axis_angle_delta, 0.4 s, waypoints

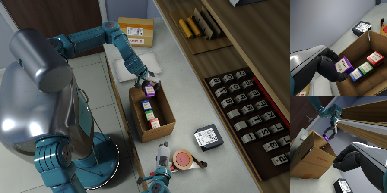R 462 -235 231, 24 51 -82, 35 74 57, 0, tips 15 41 124, 21 51 126, 5 49 125. L 473 75 251, -13 -6 -99, -99 -8 13, 43, tips 16 -17 124, 21 -75 125, 4 -76 125. Base. Camera 292 -455 1161, 14 47 -87, 98 -22 4

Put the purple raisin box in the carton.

right position: 0.0 0.0 0.0; rotation: 0.74 -0.67 0.08 0.1; thumb: 0.0 0.2 -0.1; index: 0.0 -0.2 -0.1; middle: -0.1 -0.1 -0.1
left position: 0.7 -6.6 -8.0; rotation: -0.54 0.84 0.07 0.4; gripper: 2.8; thumb: 0.1 -1.1 -0.2; index: 0.0 0.7 -0.1; middle: 0.0 0.4 -0.1
base: 0.0 0.0 0.0
